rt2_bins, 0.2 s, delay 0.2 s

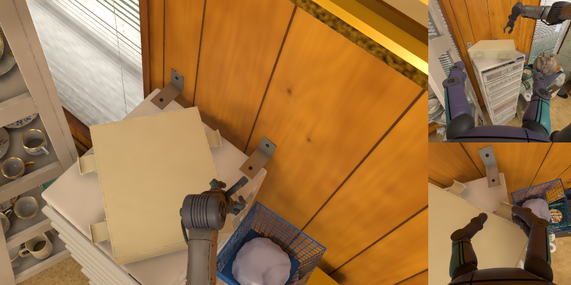R 399 -534 127, 47 -42 -78, -77 -63 -12, 31, tips 0 -22 96, 8 21 97, -8 21 97. L 284 70 161, 28 -96 -7, -95 -27 -14, 83, tips 0 50 96, 8 -49 97, -8 -49 97. Camera 58 -375 1032, 45 -14 -88, -11 -99 10

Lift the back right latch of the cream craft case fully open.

0 104 150 137 131 142 137 50 128 123 128 128 134 128 128 133 128 128 128 128 128 128 128 0 128 128 128 128 128 128 128 128 128
